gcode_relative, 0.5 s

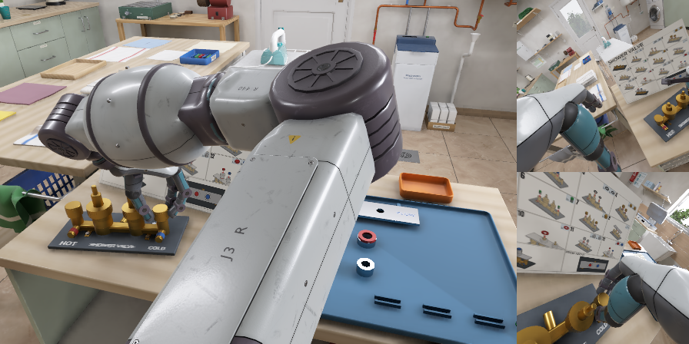R 750 4 72, 0 0 -100, 68 -74 0, 24, tips 21 35 154, 34 79 155, 9 79 154. L 673 349 314, 0 0 -100, -100 0 0, 119, tips 21 14 152, 30 -130 154, 6 -130 154. Camera 165 -341 547, 84 19 -51, 22 -98 -1

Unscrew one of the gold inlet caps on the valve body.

T1 G91 G1 X0.6 Y-0.4 Z-0.8 A-0.2 B0.1 C44.2 S6.2
T1 M100 (thumb) 2.6 23.9 -9.1
T1 M100 (index) -1.6 -11.9 -5.4
T1 M100 (middle) -1.0 -10.5 -5.3
T2 G91 G1 X0.0 Y-0.1 Z0.0
